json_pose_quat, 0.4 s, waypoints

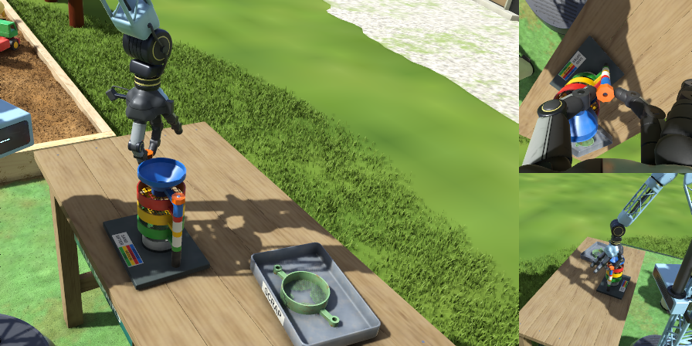R 306 451 986, 1 0 -100, -30 96 -1, 28, tips 0 -27 176, 30 124 157, 0 25 178, -30 124 157. Base. Camera 1096 -392 1652, -41 75 -52, 83 54 12
{"arm": {"position": [0.306, 0.451, 0.986], "rotation": [0.003, -0.149, 0.989, -0.003], "gripper": 0.028, "thumb": [0.000, -0.027, 0.176], "index": [0.030, 0.124, 0.157], "middle": [0.000, 0.025, 0.178], "ring": [-0.030, 0.124, 0.157]}, "base": [0.000, 0.000, 0.000]}

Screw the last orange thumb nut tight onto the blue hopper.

{"arm": {"position": [0.306, 0.452, 0.987], "rotation": [0.003, 0.275, 0.961, -0.001], "gripper": 0.010, "thumb": [0.000, -0.010, 0.169], "index": [0.030, 0.117, 0.164], "middle": [0.000, -0.002, 0.168], "ring": [-0.030, 0.115, 0.165]}}
